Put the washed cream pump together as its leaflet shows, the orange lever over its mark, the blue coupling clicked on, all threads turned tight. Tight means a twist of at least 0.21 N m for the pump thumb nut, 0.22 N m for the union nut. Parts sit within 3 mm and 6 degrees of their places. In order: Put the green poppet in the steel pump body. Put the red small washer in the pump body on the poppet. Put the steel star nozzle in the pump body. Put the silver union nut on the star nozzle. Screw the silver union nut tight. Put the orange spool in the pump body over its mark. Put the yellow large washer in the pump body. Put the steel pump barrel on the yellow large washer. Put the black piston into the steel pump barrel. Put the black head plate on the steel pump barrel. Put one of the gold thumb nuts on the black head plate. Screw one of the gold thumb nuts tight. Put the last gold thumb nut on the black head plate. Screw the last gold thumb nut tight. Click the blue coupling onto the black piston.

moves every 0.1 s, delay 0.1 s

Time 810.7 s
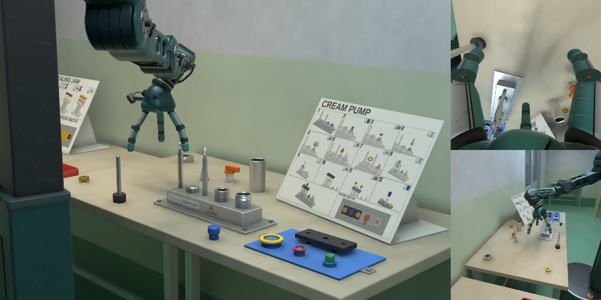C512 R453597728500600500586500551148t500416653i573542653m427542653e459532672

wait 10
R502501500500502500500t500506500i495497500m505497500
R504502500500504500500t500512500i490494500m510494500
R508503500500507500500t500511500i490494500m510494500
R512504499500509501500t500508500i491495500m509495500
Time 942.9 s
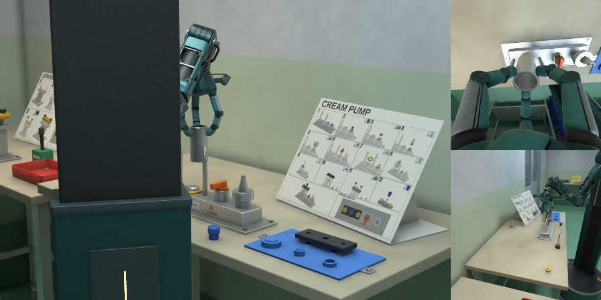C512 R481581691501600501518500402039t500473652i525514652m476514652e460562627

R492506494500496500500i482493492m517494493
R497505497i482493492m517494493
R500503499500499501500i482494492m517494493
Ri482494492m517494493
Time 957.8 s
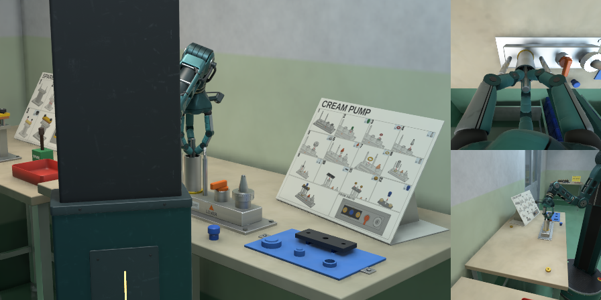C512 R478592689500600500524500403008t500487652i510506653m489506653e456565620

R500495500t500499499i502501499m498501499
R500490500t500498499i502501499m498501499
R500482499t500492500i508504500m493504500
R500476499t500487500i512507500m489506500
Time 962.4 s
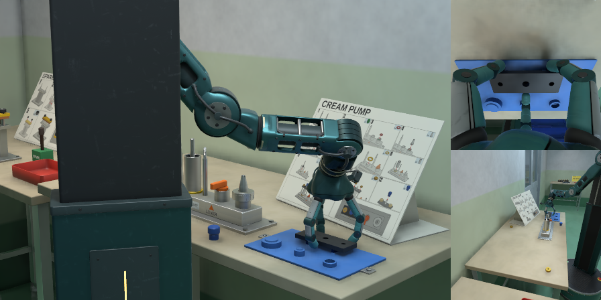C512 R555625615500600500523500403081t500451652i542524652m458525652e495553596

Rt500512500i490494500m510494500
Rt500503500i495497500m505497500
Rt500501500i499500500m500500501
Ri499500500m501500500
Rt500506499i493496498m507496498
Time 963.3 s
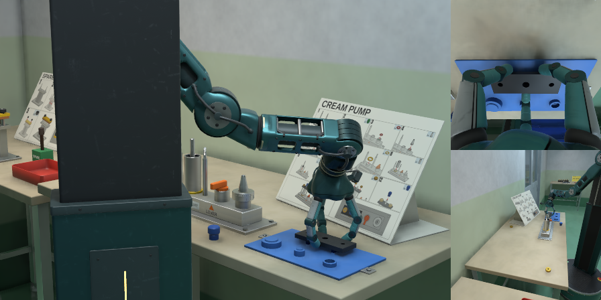C512 R555625615500600500523500403057t500466651i529517651m463521652e495553596

R495483505i491495497
R488477510500501500500
R480471516
R473468523500501500500
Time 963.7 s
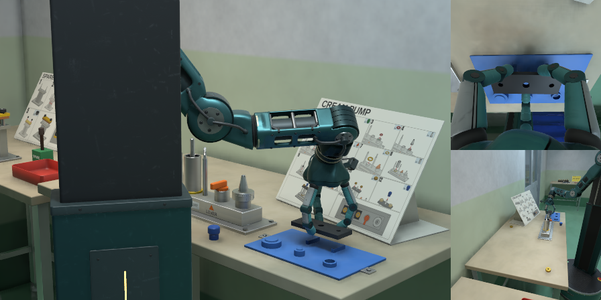C512 R552617618500600500522500402056t500466651i528516650m463521652e491556596

R468469527
R465471529500501500500
R463473531
R463475531
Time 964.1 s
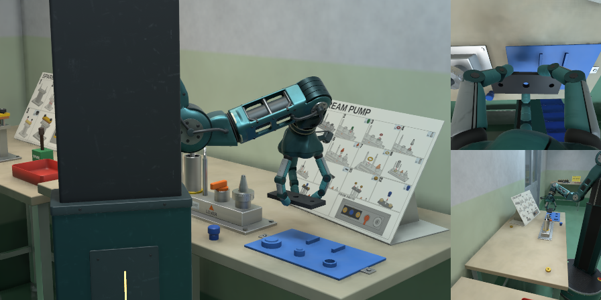C512 R538604629501600500521499402056t500466651i528516650m463521652e480562600

R463476532
R462477532500501501500
R461479533
R461480533
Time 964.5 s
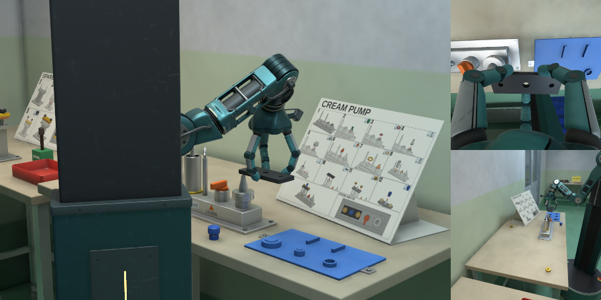C512 R522594643501600499520499402056t500466651i528516650m463521652e471565604

R461481533
R462482534
R462483534
R461483534501499500500
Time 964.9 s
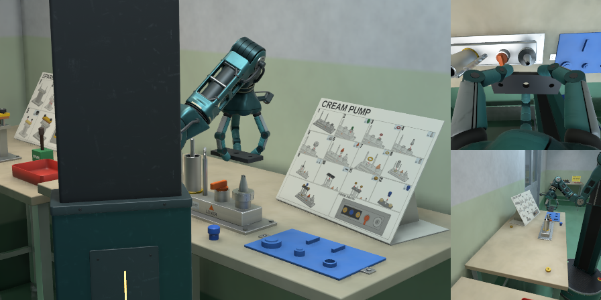C512 R506586657501600499520499402056t500466651i528516650m463521652e465566608

R461483535
R461484535500499501500
R463487534500499501500
R465489532
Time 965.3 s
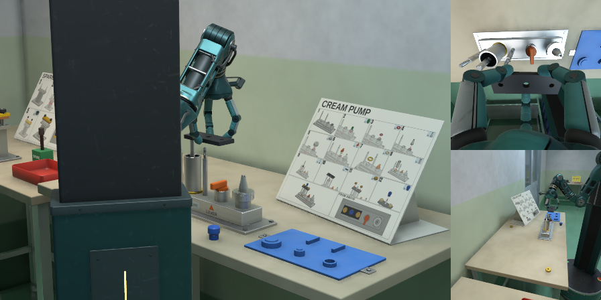C512 R489579672501600499521499402056t500466651i528516650m463521652e462566615

R470493528501499500500
R475498524
R481505517500499501500
R487509512
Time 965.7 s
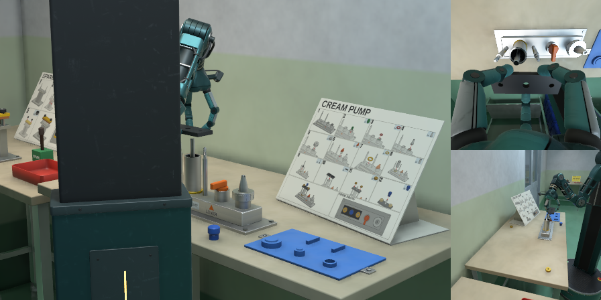C512 R477578683501600500522499403056t500466651i528516650m463521652e458564622

R493509506
R498508502
hold
hold
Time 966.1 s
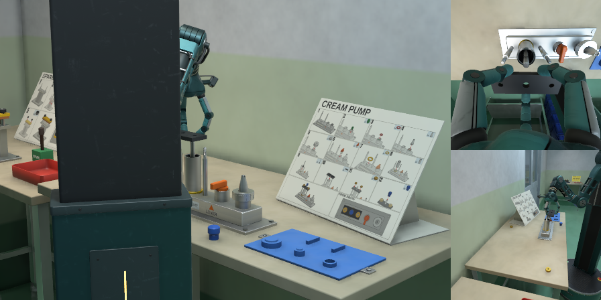C512 R474581686500600499523499403056t500466651i528516650m463521652e456565622

hold
hold
hold
R505500505500499500500
R511501511500498500500
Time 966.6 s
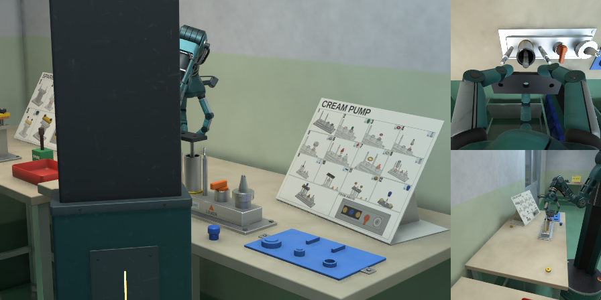C512 R475581686500600500523500403056t500466651i528516650m463521652e456565622

R514501514
R513500513501499500500
R508500507501499500500
hold
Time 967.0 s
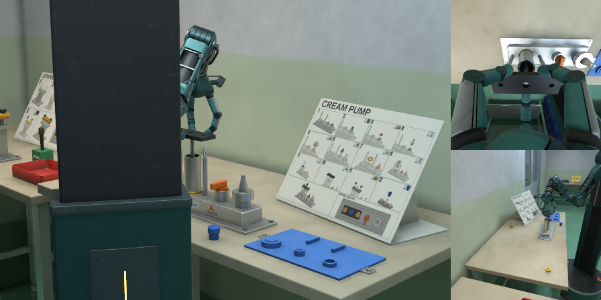C512 R480582691500600500525500403056t500466651i528516650m463521652e459563626

hold
R499499500
hold
hold
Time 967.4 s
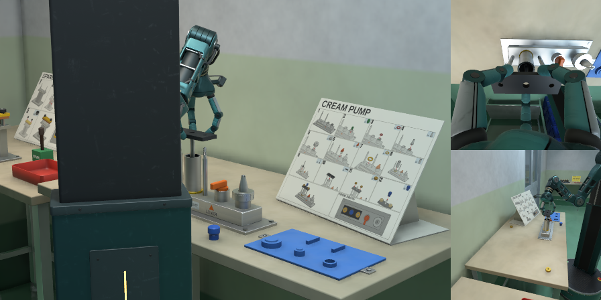C512 R480582691500600500525500403056t500466651i528516650m463521652e460562626

hold
R500502500
R500505499
R500506499
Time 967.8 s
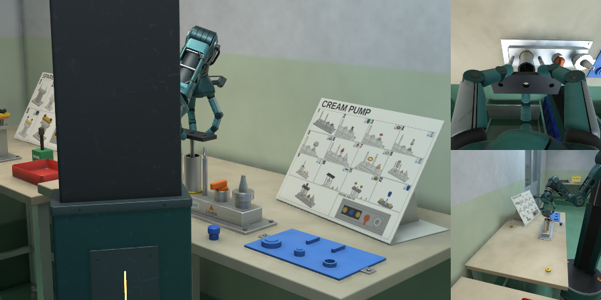C512 R480582691500600500525500403056t500466651i528516650m463521652e460562626

R500505500
R500505500
R500506500
R500506500
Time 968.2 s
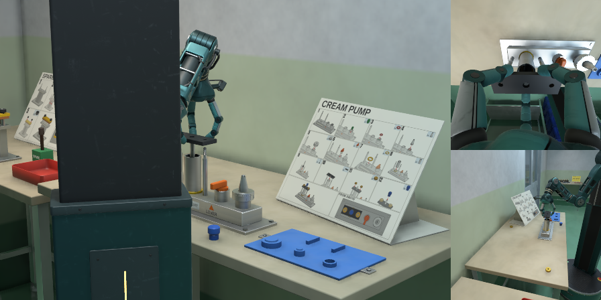C512 R480585691500600500525500403056t500466651i528516650m463521652e459563625

R500506500
R500505500
R500505500
R500506500
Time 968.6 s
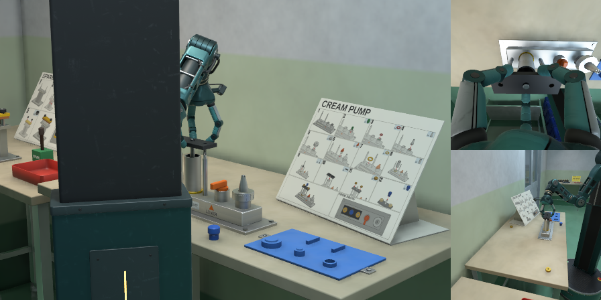C512 R480587691500600500525500403056t500466651i528516650m463521652e458564624

R500506500
R500505500
R500505500
R500506500
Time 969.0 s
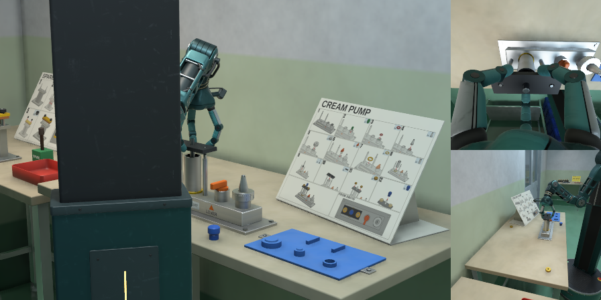C512 R480590691500600500525500403056t500466651i528516650m463521652e458564623

R500506500
R500506500
R500506500
R500506500
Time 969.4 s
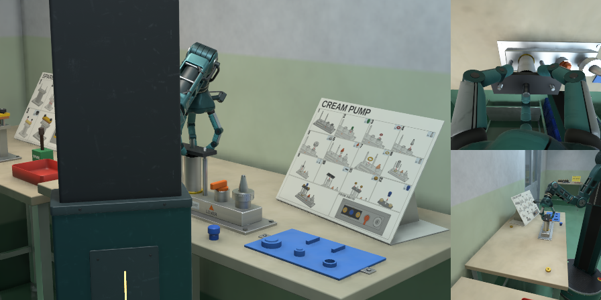C512 R480592691500600500525500403056t500467651i527516650m463522652e457564622

R500499500
R500499500
hold
hold
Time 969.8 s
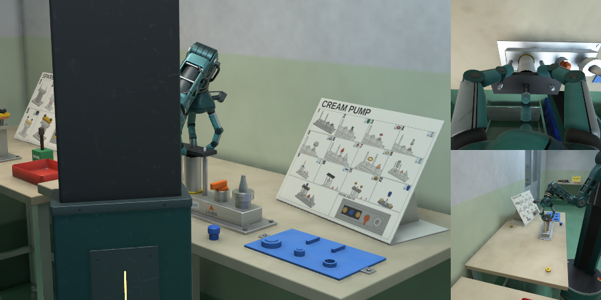C512 R480592691500600500525500403055t500467651i527516650m462522652e458564622

hold
hold
Rt500505499i493496498m517490496
R500499500t500499500i500500501m510494498
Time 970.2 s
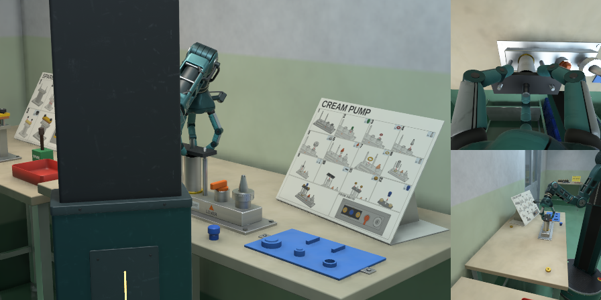C512 R480592691500600500525500403055t500467651i527516650m462522652e457564622

Rt500490501i509505502m501499500
R500498500t500487501i513508502m497502500
R500495500t500487501i513508501
R500493500t500494501m497502500
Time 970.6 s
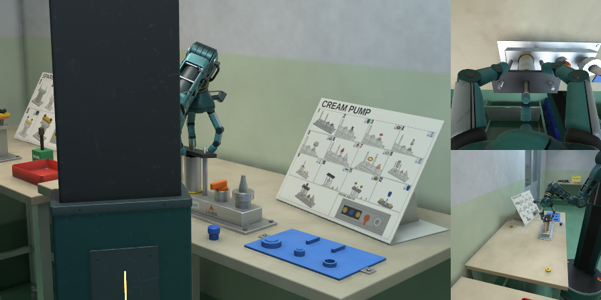C512 R480591691500600500525500403071t500456652i537521652m461523653e457564622

R500495500i503501500
Rm499500500
Rt500501500
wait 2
R500495500
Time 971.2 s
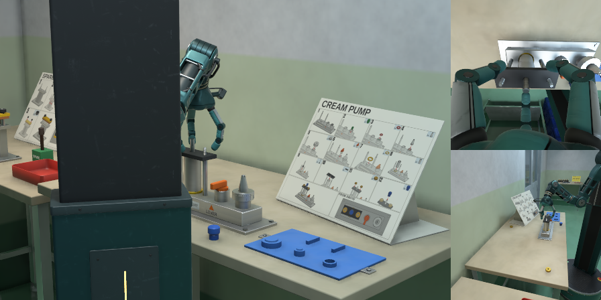C512 R480590691500600500525500403079t500453653i541524652m459524652e458564623

R500490500
R500485500
R500482501
R499484502499499500500
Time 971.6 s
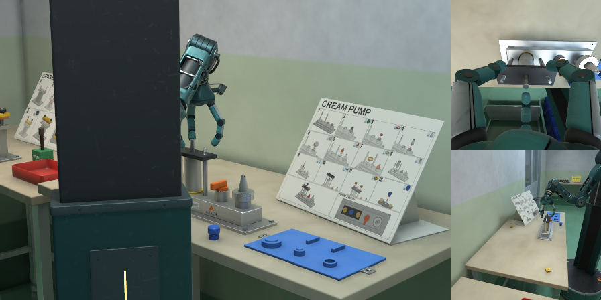C512 R480586691500600500525500403079t500453653i541524652m459524652e459563624

R497488504
R492493511500499500500
R488495518500499500500
R486495521
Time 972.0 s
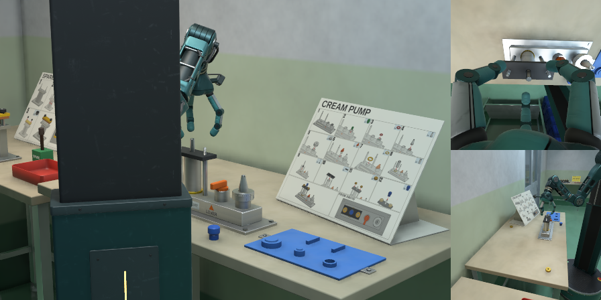C512 R479581693500600500526500404079t500453653i541524652m459524652e460561628

R488496519
R492497513500501500500
R495498507500502500500
R498498503
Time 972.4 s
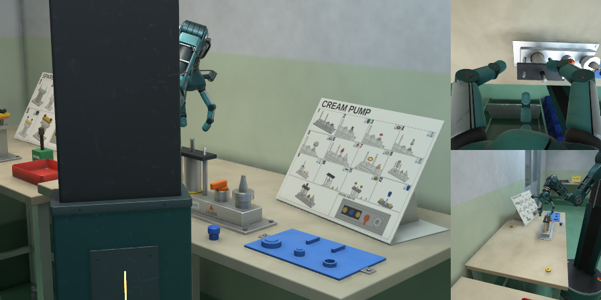C512 R474579701500600499526499404079t500453653i541524652m459524652e459559634

hold
R500500500
hold
B501500499
B504500492
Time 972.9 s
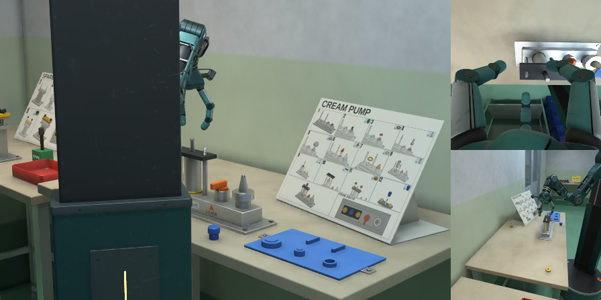C512 R473579702500600500525500403079t500453653i541524652m459524652e458559634

B512500480
B521499464
R501502503 B529499450
B535498440
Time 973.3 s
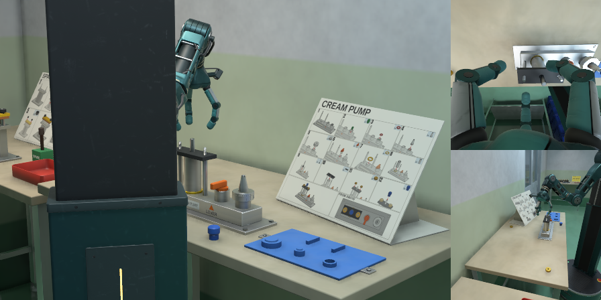C512 R479578704500600500520500402079t500453653i541524652m459524652e461559638

R502501502 B540498432
B543497427
B544497425
B543497426
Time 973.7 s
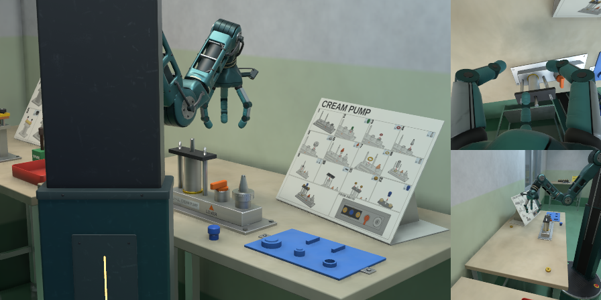C512 R502579712500600499501499400079t500453653i541524652m459524652e471559650

B540497432
B535498440
B529498452
R499499499 B522499464
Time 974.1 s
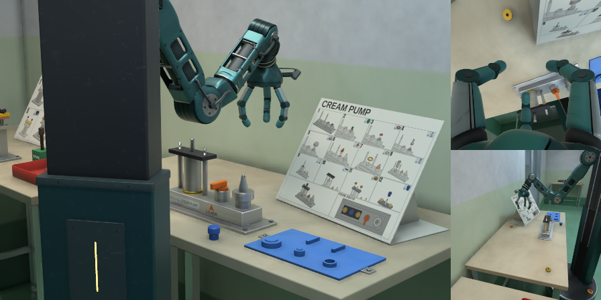C512 R527579715500600499481499402079t500453653i541524652m459524652e484559661

R498499498 B513499478
hold
R497499499
hold
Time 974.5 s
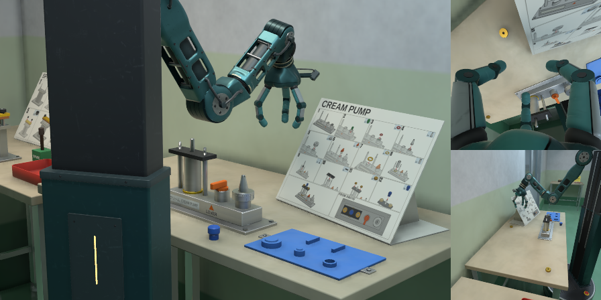C512 R536579715500600499473499404079t500453653i541524652m459524652e489559664

hold
hold
hold
R501500500
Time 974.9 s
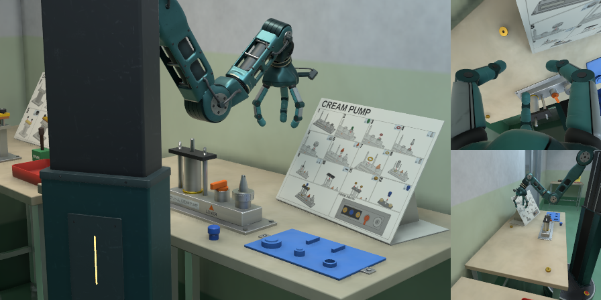C512 R535579715500600500474500404079t500453653i541524652m459524652e489559664

hold
hold
hold
R499502504t500501500i499499500m501499500
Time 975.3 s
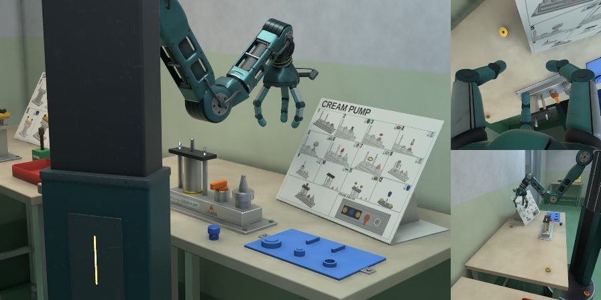C512 R535579714500600500474500404079t500453653i541524652m459524652e489559664

R498504508t500507500i494497500m506497500
R496509515t500512500i490494500m510494500
R494514521501500500500t500513500i490494500m510494500
R492522527501501500500t500506500i491495500m509495500
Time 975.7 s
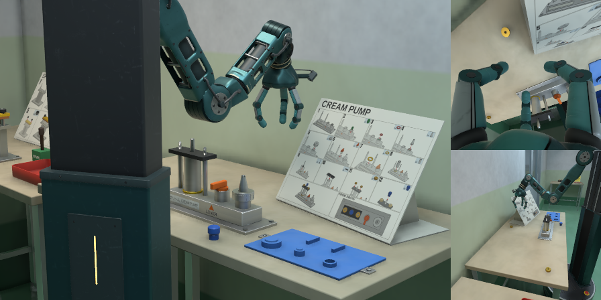C512 R535581718500600499474499404067t500459653i537521652m464521653e488559665

R491529531500502500500t500505500i496497500m505497500
R492535532500503500500i499499500m501499500
R494539532501504499500t500507498i495497498m505497498
R498542529501505499500t500501500i498499500m501499500
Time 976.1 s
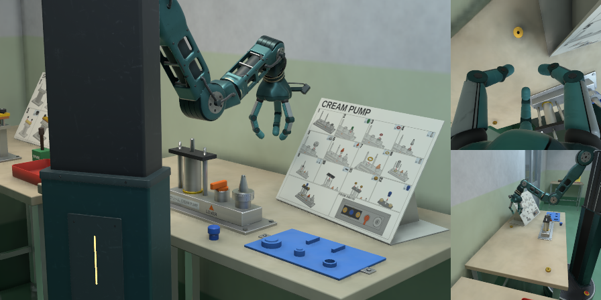C512 R531592730499600499471499404049t500468653i529517652m472516653e485558669

R503542525501505499500t500499500
R509539518501505500500
R514535511501505500500
R520528503501505499500
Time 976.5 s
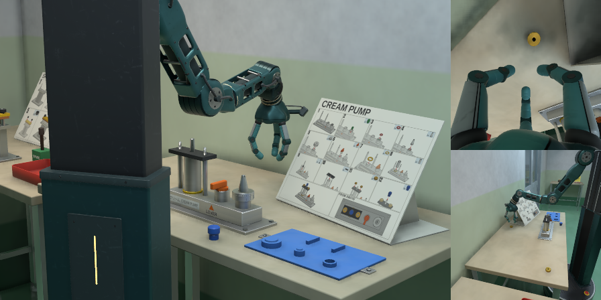C512 R532609741499600499465499406046t500469652i527516652m473516652e485556673

R523520498501505499500
R522511495501504499500
R518507493500503499500
R513503494500502500500
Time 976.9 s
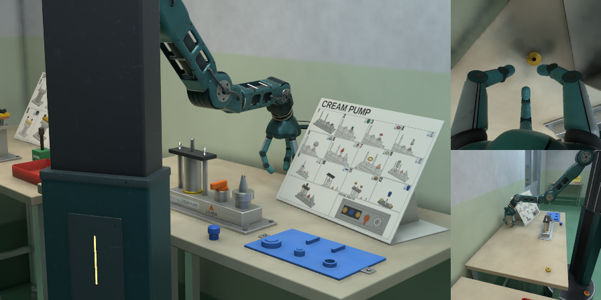C512 R541619741500600500458500409046t500469652i527516652m473516653e490552676

R508502496
R503500499501501500500
hold
R500500500
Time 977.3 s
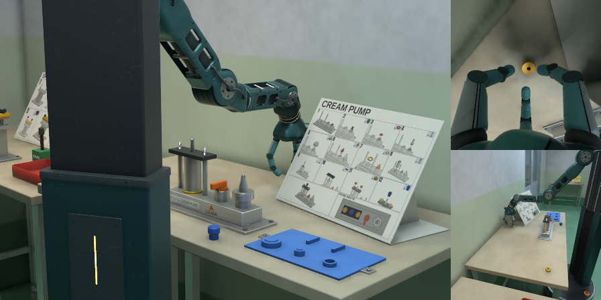C512 R544620739499600500456500410046t500469652i527516652m473516653e492551676

hold
hold
R503503497499500499500
R504507494
R503509495
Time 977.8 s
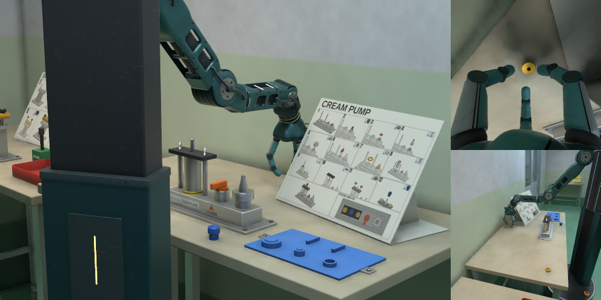C512 R545620739500600500456500410046t500469652i527516652m473516653e492551676

R501510498
R501511500
R500512500
R500510500
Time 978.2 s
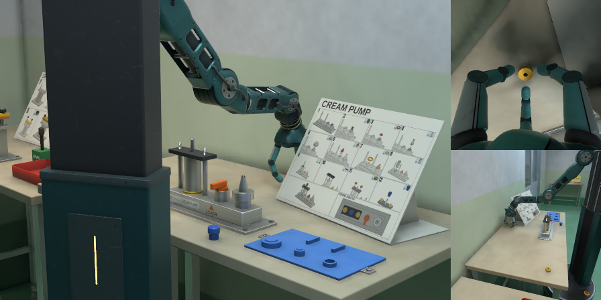C512 R546624737500600499456500410046t500469652i527516652m473516653e493551676

R500507500
R500503500
R500501500
hold
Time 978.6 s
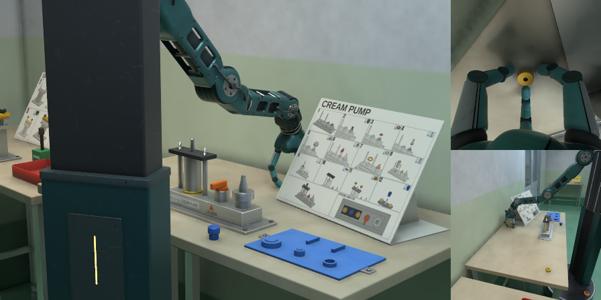C512 R546628737500600499456500410046t500469652i527516652m473516653e494550677

hold
Rt500503500i498499500m503499500
Rt500505500i496498500m504497500
Rt500505500i496498500m504497500
Rt500505500i496498500m504497500
Rt500505500i496498500m504497500
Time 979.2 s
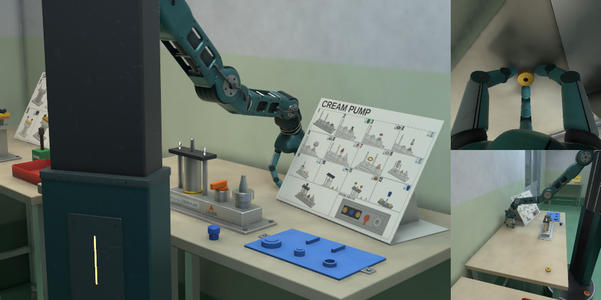C512 R546628737500600500456500410038t500473652i524514652m476514653e494550677

Rt500505500i496498500m504497500
Rt500505500i496498500m505497500
Rt500505500i496498500m505497500
Rt500499500i496498500m500500499
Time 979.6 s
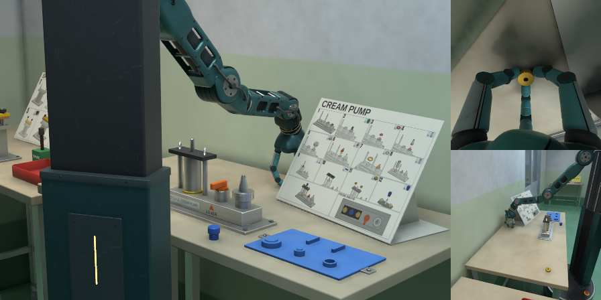C512 R546628737500600500456500410028t500479653i520511652m480511653e494550677

Rt500503499i497498499m504498498
Rt500507497i492496496m509495496
Rt500510496i491495495m511493495
R500499500
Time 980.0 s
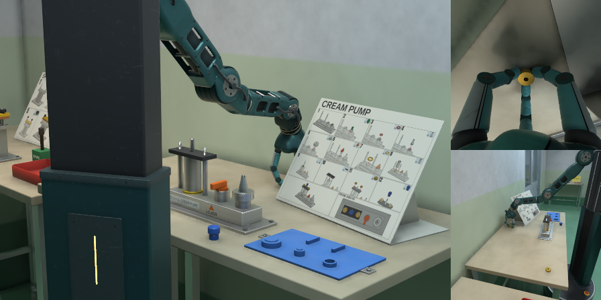C512 R546628737500600499456500410025t500480653i518510653m481511652e494550677

R500495500500499500500
R499490500500498500500i491495496
R496481501500496500500
R492472502500493500500
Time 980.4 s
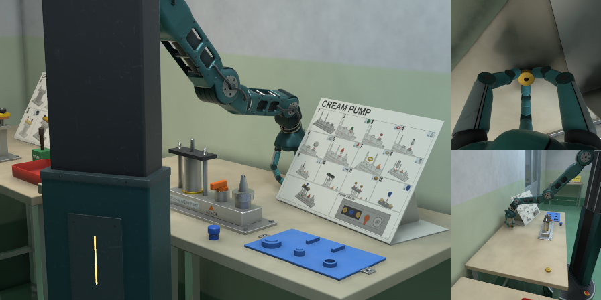C512 R546626737500600500457500410024t500481652i518510652m482510652e494550676

R486463503500489500500t500509496i490494495m511493495
R479457503500487500500t500510495i488493494m513492494
R473455502500485501500t500511495i487492493m514492493
R470456501500485501500
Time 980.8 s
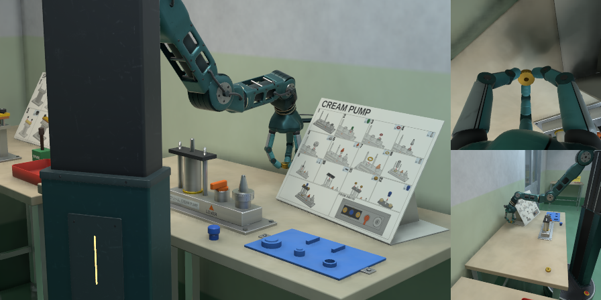C512 R540611738501600500471500404024t500481652i518510652m482510652e489554673

R473456499499485501500
R477456497499486501500
R486459497499488501500
R492464497499490501500
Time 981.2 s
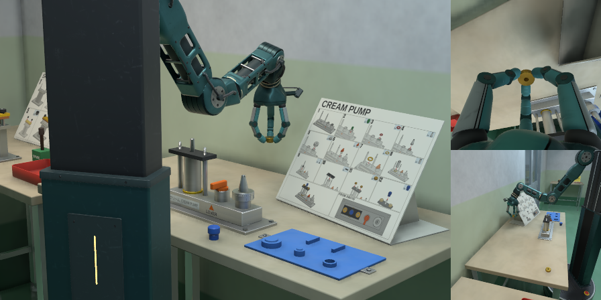C512 R529593738501600500491500400023t500481652i518510652m482510652e486556673

R496471498500492501500
R498477499500494501500
R499485500
R499492500499498500500
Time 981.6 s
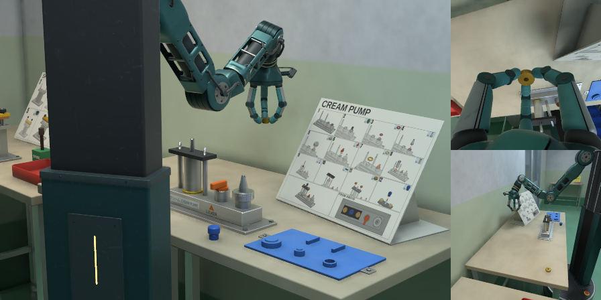C512 R527580737500600500504500400023t500481652i518510652m482510652e489553675

hold
hold
hold
B499500501
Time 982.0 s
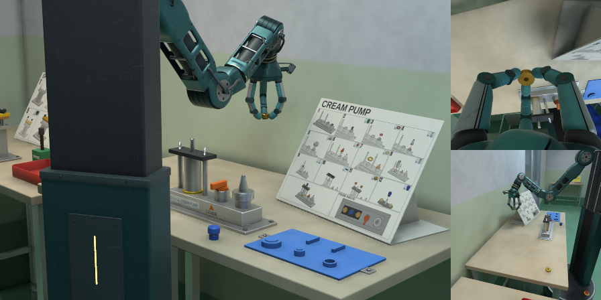C512 R526578737500600499506499400023t500481652i518510652m482510652e489553676

B493500506
B481500517
B467499526
B454499531
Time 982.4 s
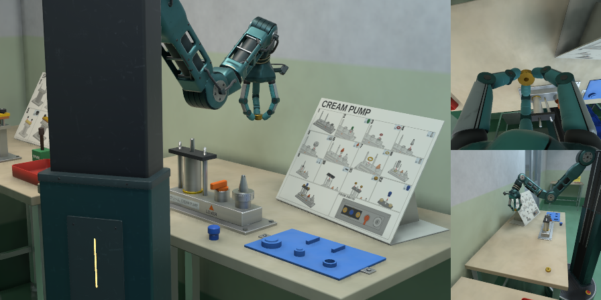C512 R519579737500600499510499401023t500481652i518510652m482510652e486553674

R497496494 B445499537
B439499544
B437499550
R501500501 B437498552
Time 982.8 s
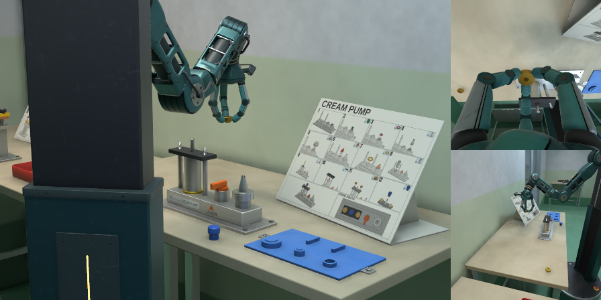C512 R497578720501600499523499403023t500481652i518510652m482510652e474553657

B442499550
B449499543
B459500534
B472501525
